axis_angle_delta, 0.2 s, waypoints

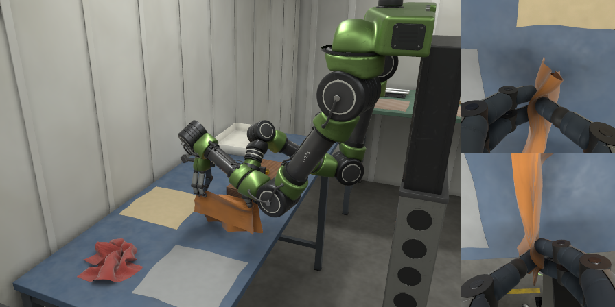R 393 66 1001, 0 7 -100, -2 -100 -7, 0, tips 0 -6 145, 12 5 146, -12 7 146. L 574 59 1000, 0 9 -100, -2 -100 -9, 0, tips 0 6 141, 12 -10 145, -12 -9 145. Base. Camera -72 1237 1690, 38 -84 -38, -91 -41 -1

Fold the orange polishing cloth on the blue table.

right position: 0.0 0.1 -0.3; rotation: 1.00 -0.01 0.00 3.8; thumb: 0.0 2.0 -1.2; index: 0.0 -1.6 -0.8; middle: 0.0 -1.5 -0.7
left position: 0.0 0.1 -0.3; rotation: 0.99 0.13 0.00 3.7; thumb: 0.0 -1.1 -0.5; index: 0.0 1.1 -0.5; middle: 0.0 1.1 -0.4
base: 0.0 0.0 0.0
